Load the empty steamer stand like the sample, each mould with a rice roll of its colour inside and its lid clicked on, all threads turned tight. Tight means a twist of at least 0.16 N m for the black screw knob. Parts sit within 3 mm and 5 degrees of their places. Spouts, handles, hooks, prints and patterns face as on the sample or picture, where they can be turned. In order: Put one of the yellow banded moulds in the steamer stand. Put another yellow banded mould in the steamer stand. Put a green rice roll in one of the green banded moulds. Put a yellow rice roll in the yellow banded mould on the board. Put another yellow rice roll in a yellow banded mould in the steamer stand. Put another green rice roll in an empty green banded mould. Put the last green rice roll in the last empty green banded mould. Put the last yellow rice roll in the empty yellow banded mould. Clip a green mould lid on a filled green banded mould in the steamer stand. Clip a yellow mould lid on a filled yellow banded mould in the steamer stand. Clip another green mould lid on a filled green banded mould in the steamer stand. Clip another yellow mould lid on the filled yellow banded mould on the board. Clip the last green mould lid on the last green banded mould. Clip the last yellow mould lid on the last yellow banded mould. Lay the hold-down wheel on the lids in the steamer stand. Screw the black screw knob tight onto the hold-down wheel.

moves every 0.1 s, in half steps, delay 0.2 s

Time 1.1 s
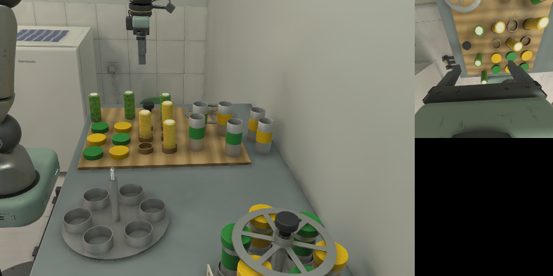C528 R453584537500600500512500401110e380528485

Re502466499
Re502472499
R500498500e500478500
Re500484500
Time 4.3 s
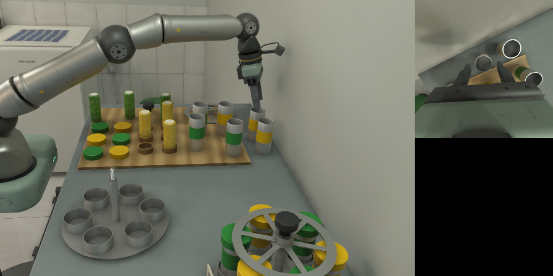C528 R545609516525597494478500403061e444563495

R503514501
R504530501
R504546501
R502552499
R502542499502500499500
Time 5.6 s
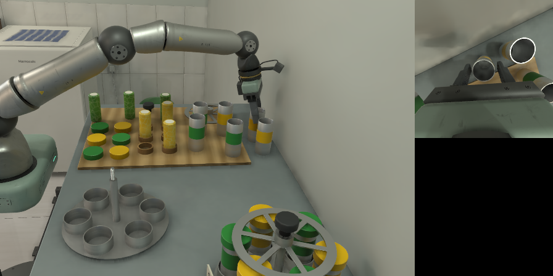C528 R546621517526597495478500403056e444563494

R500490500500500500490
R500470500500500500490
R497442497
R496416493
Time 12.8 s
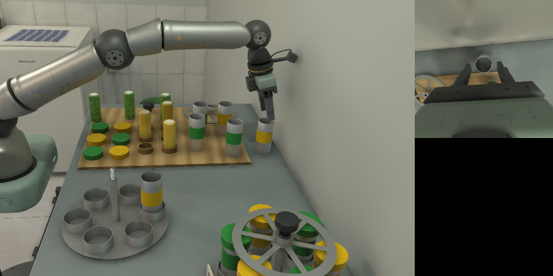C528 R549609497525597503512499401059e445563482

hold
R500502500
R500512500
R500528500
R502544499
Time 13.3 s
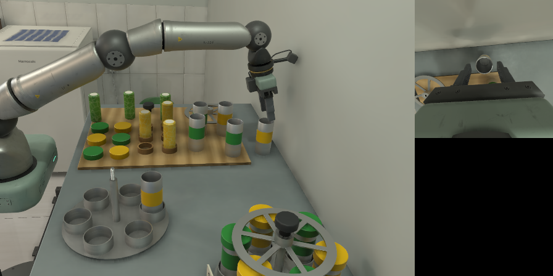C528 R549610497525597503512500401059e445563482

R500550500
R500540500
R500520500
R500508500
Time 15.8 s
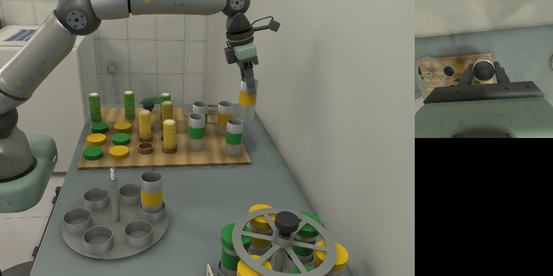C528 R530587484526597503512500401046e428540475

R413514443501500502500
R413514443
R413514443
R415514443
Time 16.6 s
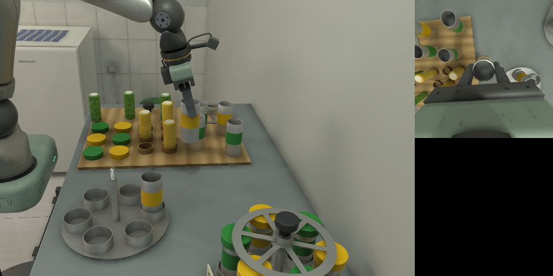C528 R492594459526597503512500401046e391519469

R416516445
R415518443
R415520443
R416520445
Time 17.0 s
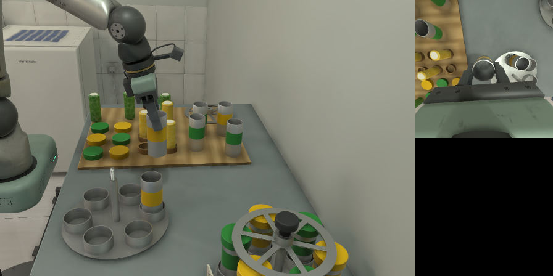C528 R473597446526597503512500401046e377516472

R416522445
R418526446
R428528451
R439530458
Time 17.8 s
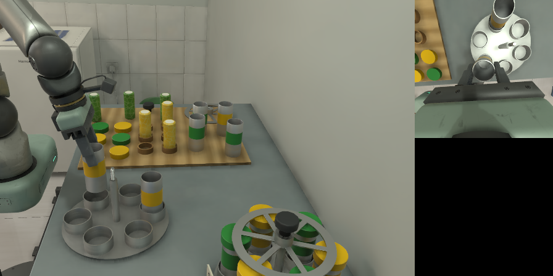C528 R443609426526597503512500401046e364514476

hold
R501510502
R501524502499500498500
R500534500
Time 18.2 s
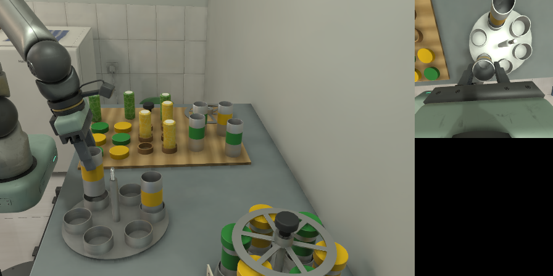C528 R442611425525597503512500401046e364514475

R500536500
R500528500
R500518500500500500513
hold
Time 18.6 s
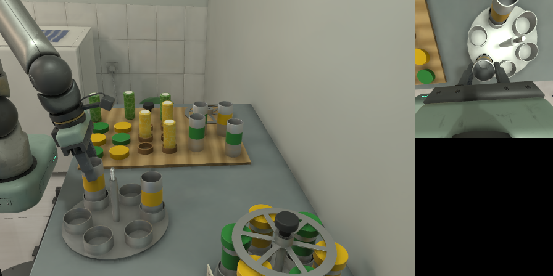C528 R442619426526597503512500401046e367515473

R500502500
hold
R500498500
R500480500
R499462503
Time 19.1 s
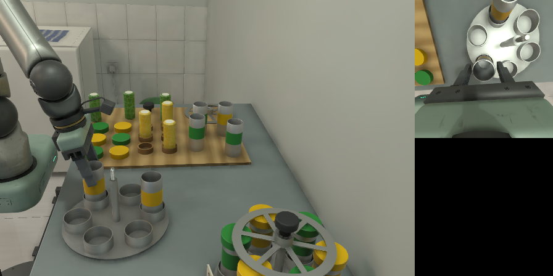C528 R442620426526596503512500401059e368515473

R497450509
R496452514
R497470511
R501490504
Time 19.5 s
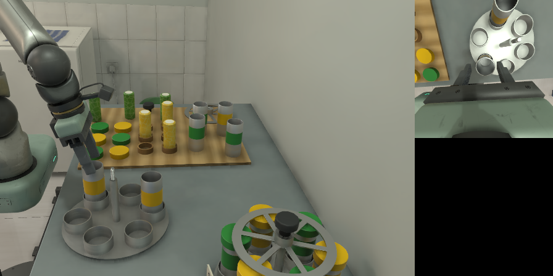C528 R441611427526596503512500401059e364514476

Re496500493
hold
Re493500490
hold
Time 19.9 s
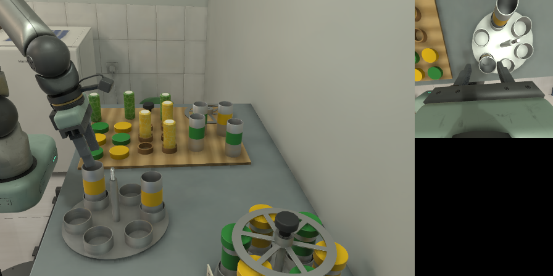C528 R441609428526596503512500401059e361514477

Re493500490
hold
Re490500488
hold
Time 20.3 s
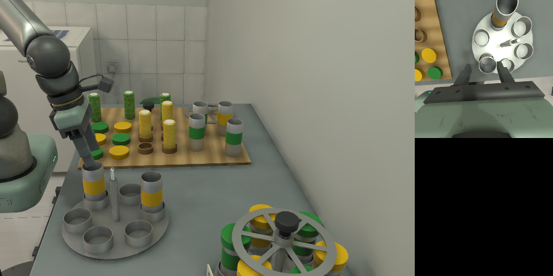C528 R441609428526596503512500401059e360514475

Re489500487
Re488502483
Re488502483
Re488502483
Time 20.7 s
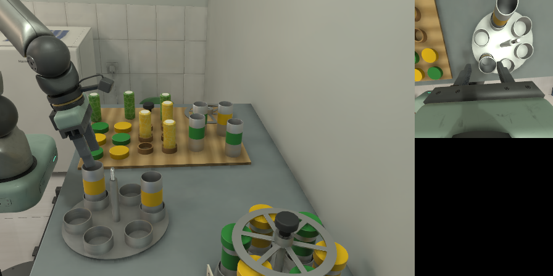C528 R441609428526596503512500401059e358515472

Re488502483
Re486504481
Re485504478
Re483504474
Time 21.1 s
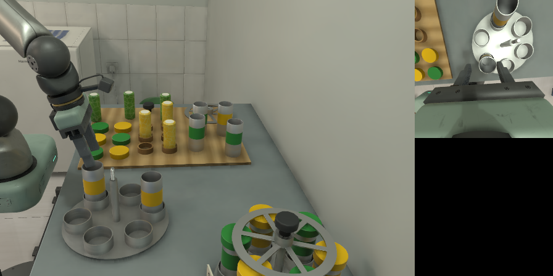C528 R441609428526596503512500401059e355515468

Re480506471
Re478508465
Re477510461
Re477512459
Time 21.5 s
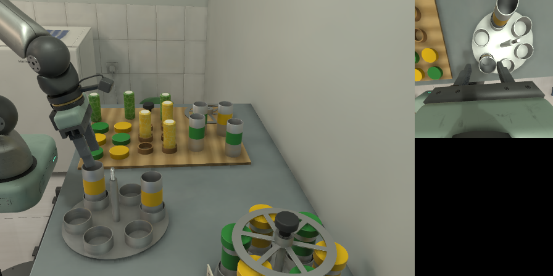C528 R441609428526596503512500401059e351516463

Re478514457
Re477516453
Re478520448
Re477522446
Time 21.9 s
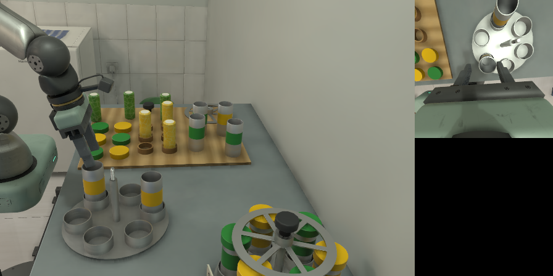C528 R441609428526597503512500401059e346519453

Re479526446
R499500503500500500491e481528445
R493496530501500502500e481518472
R483492572499500504500e481506500
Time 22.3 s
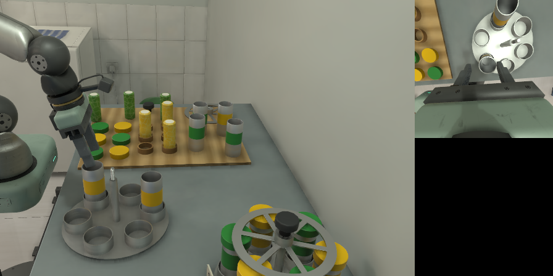C528 R441609428526596503512500401059e341524441

R474492598498500507500e479506500
R472496603500500506500e487508492
R471496608500500508500e496506489
R471496610500500508500e506498500
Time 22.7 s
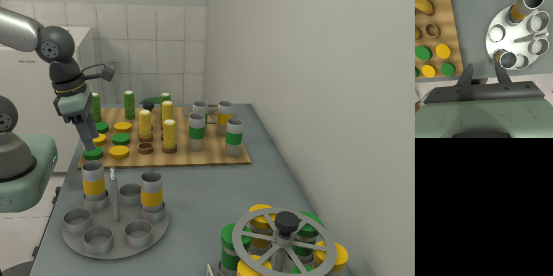C528 R437608444523597502512499401050e337527438

R471496610500500508500e512490513
R471496608500500508500e519486519
R471498608501498510500e526484523
R471498610501498510500e532482528
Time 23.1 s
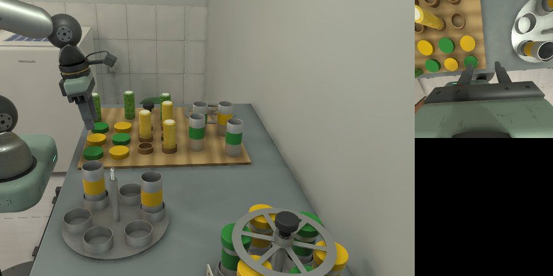C528 R431607468517599501512499401050e337526438

R473496609500500508500e535480531
R471496610500500508500e539478536
R471498610501500510500e542478541
R471500610501500510500e544478547
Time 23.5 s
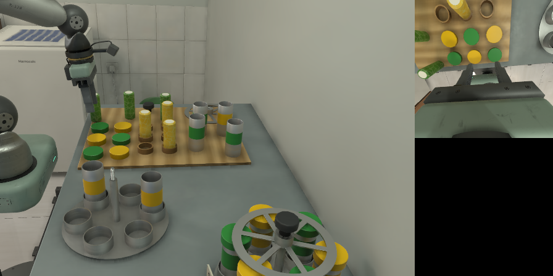C528 R424606492511599500512499401050e344522444

R472502611500500508500
R472502611500498508500
R475506606502498508500
R474512598502500506500
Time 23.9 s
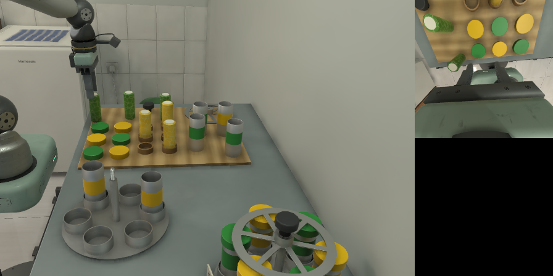C528 R419606513505600499512499401050e353517455

R481518573502500506500
R490522543
R497516518
hold
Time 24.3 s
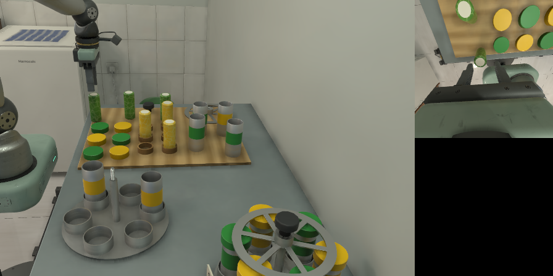C528 R413608533501600499512499401050e360515469

R500500500
hold
hold
R501508502
R501516502
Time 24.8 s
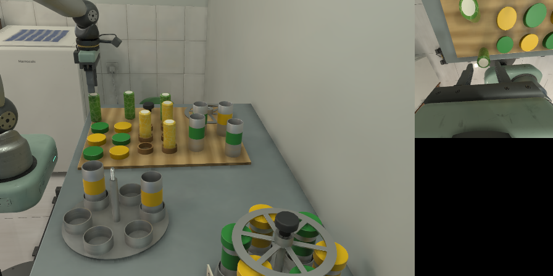C528 R413610535500600500513500401050e361515471

R500526500498502501500
R500532500
R500528500500500500500
R500516500
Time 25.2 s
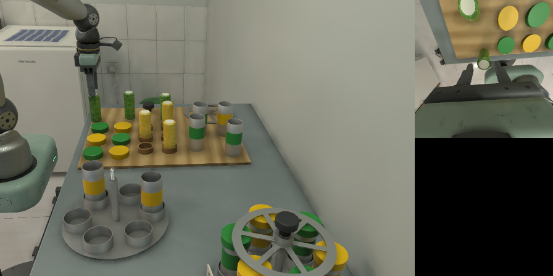C528 R413614535500600500512500401050e362514473

R500508500
hold
hold
R500500500500500500480
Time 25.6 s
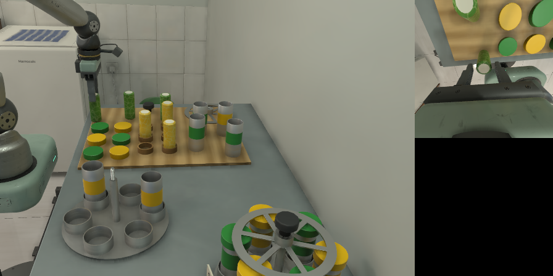C528 R413618536500600500512500401050e363514475

hold
hold
hold
R500494500
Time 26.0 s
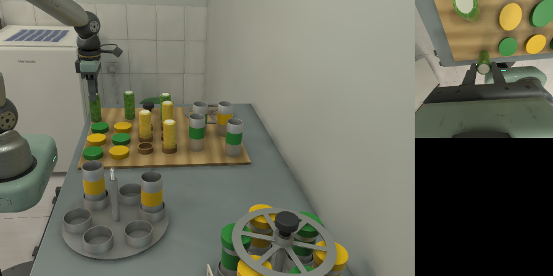C528 R413618536500600500512500401033e363514475

R500476500
R503458497
R515446493
R528444489
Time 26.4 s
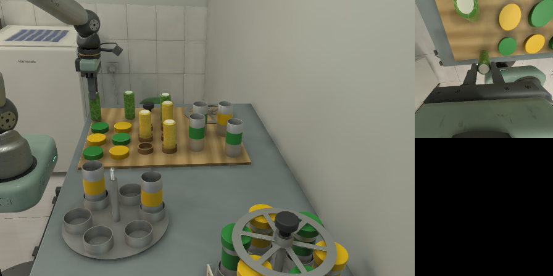C528 R413617536500600500512500401031e363514474

R545446482
R561450475
R578456467
R591462461
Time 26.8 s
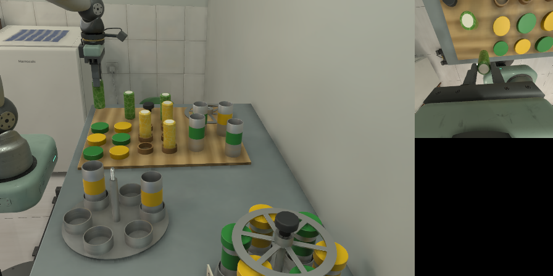C528 R419604533500600500512500401031e361515471

R596468459
R598472459
R598476459
R600480458
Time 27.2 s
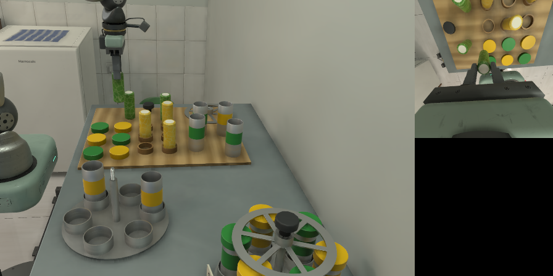C528 R438595525500600500512500401031e366514476

R600484458
R600486458
R600488458e567520554
R600488458
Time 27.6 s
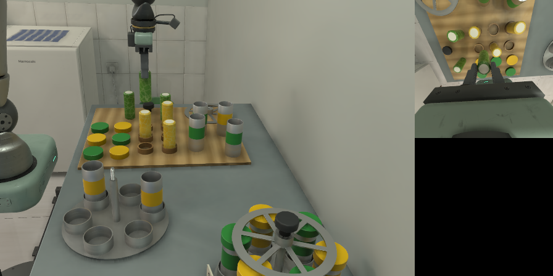C528 R461590515499600500512500401031e377516486

R601488460
R601490456
R599492456
R600494458
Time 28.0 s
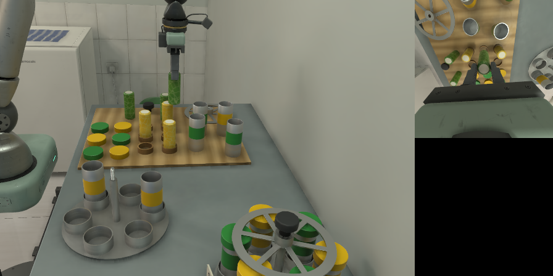C528 R483587506499600500512500401031e394522497

R602494458
R600496458
R596500459
R585506465
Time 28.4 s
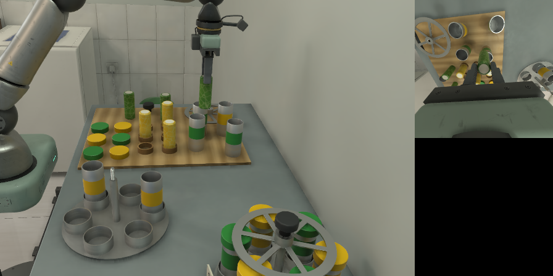C528 R506586496499600500512500401031e416534499

R555514476
R526516490
R510506497
hold
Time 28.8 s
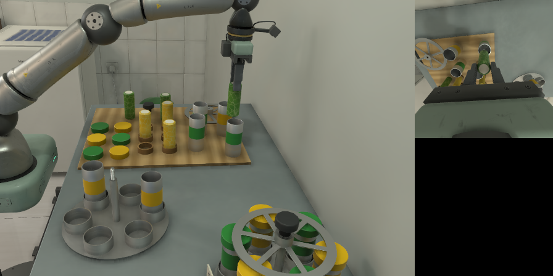C528 R524588488499600500512500401031e436551491

hold
hold
hold
R499512503
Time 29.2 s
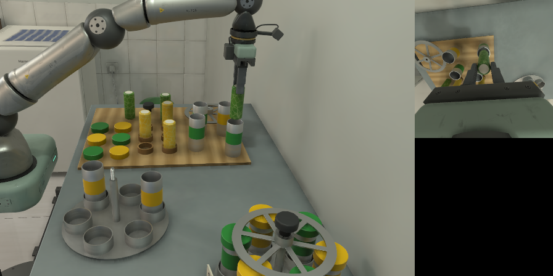C528 R525588488500600500512500401031e437552491

R499530503
R500556500502498499500
R500576500
R498578501500500500500
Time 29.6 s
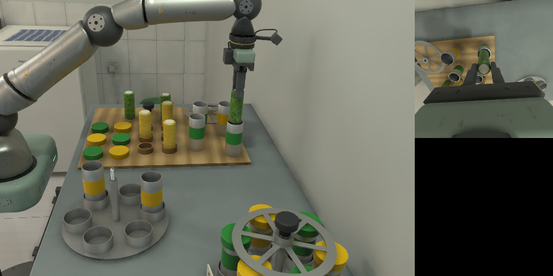C528 R525593488500600500512500401031e436551492

R501568502e500506519
R500546500
R500526500500500500512
R499508498
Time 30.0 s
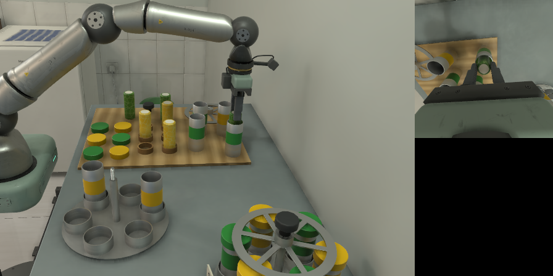C528 R525610488500600500512500401031e435550496

hold
hold
R498498501
R493488504
R483476512500500500507
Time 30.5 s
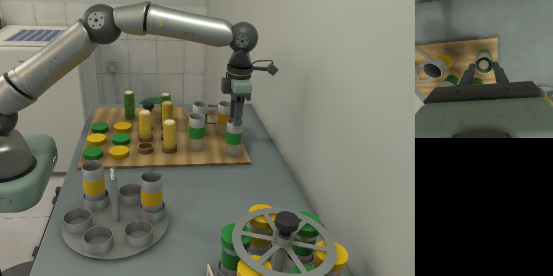C528 R525612488500600501512501401043e435551496

R457474530
R432478551
R416482560
R412488561
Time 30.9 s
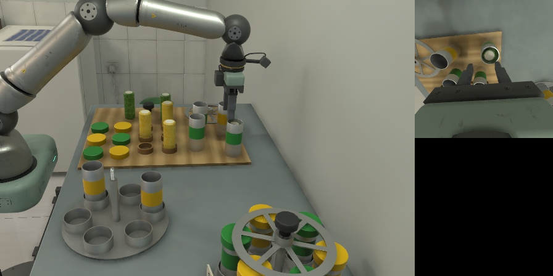C528 R518607493500600501512501401050e430545498

R411492564
R409496564498500501500
R411500564
R413502563
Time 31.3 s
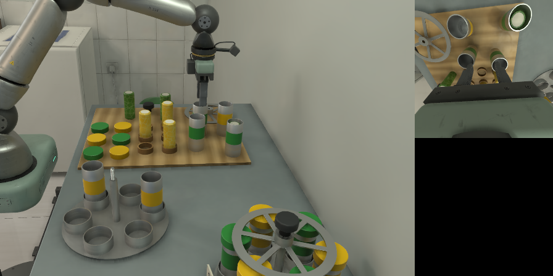C528 R498605507500600501512500401050e411532503

R416510560
R424516553
R451522536
R476524518e488498508
